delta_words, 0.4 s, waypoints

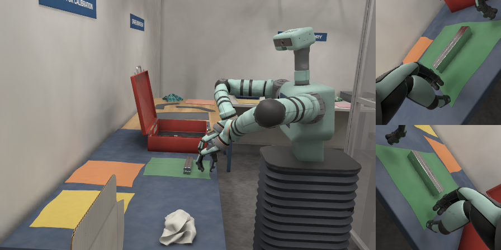R 109 490 1514, 0 100 0, -98 0 -18, 22, tips 13 22 104, 18 57 105, 3 57 105. L 96 490 1315, 0 100 0, 97 0 -24, 22, tips 13 -22 104, 18 -57 105, 3 -57 105. Base. Camera 528, 1 23 97, 100 -4 0

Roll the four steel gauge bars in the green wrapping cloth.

R left 3 down 15 near 2 open 1t500500500i500500500m500500500 L left 3 down 15 away 1 open 1t500500500i500500500m500500500 B500500500
